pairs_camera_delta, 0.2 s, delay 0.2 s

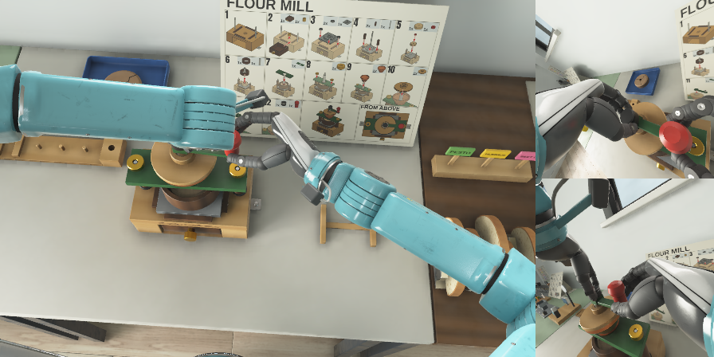R -52 -53 753, -92 12 38, -4 -98 20, 23, tips 16 26 125, 24 67 125, 7 62 126. L -140 -63 749, -2 41 91, 74 62 -27, 23, tips 16 -28 124, 24 -67 125, 6 -66 124. Base. Camera 918, 2 -42 -91

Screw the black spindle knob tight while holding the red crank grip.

R: position x=+0 y=+0 z=+0 grip=-2 thumb thumb_x=+0 thumb_y=+2 thumb_z=+0 index index_x=+0 index_y=+0 index_z=+0 middle middle_x=+0 middle_y=-1 middle_z=-1 | L: position x=-1 y=+1 z=-1 rotation rx=-1.2 ry=+21.0 rz=+46.5 grip=-15 thumb thumb_x=+0 thumb_y=-15 thumb_z=-4 index index_x=-1 index_y=+11 index_z=-3 middle middle_x=+0 middle_y=+6 middle_z=-2 | base forward=+0 left=+0 turn_left=+0.0
